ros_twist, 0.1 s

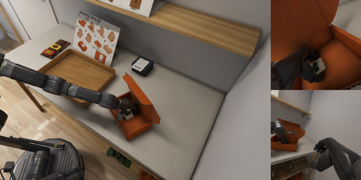R 459 -200 202, 43 45 -78, 86 6 50, 42, tips 15 19 124, 21 75 125, 4 76 125, -12 76 122, -27 78 109. L 662 152 18, 0 0 -100, -88 -48 0, 63, tips 15 -7 124, 21 -86 125, 4 -85 125, -13 -86 122, -27 -88 109. Base. Camera 678 -361 894, 3 62 -78, 100 -4 1

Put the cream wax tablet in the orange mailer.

right_twist: {linear: {x: 0.000, y: 0.000, z: 0.000}, angular: {x: 0.00, y: 0.00, z: 0.00}}
right_gripper: {position: 0.042}
right_thumb: {thumb_x: 0.000, thumb_y: 0.000, thumb_z: 0.000}
right_index: {index_x: 0.000, index_y: 0.000, index_z: 0.000}
right_middle: {middle_x: 0.000, middle_y: 0.000, middle_z: 0.000}
right_ring: {ring_x: 0.000, ring_y: 0.000, ring_z: 0.000}
right_little: {little_x: 0.000, little_y: 0.000, little_z: 0.000}
left_twist: {linear: {x: -0.008, y: 0.001, z: 0.158}, angular: {x: 0.00, y: 0.00, z: 0.00}}
left_gripper: {position: 0.063}
left_thumb: {thumb_x: 0.000, thumb_y: 0.000, thumb_z: 0.000}
left_index: {index_x: 0.000, index_y: 0.000, index_z: 0.000}
left_middle: {middle_x: 0.000, middle_y: 0.000, middle_z: 0.000}
left_ring: {ring_x: 0.000, ring_y: 0.000, ring_z: 0.000}
left_little: {little_x: 0.000, little_y: 0.000, little_z: 0.000}
cmd_vel: {linear: {x: 0.000, y: 0.000}, angular: {z: 0.00}}
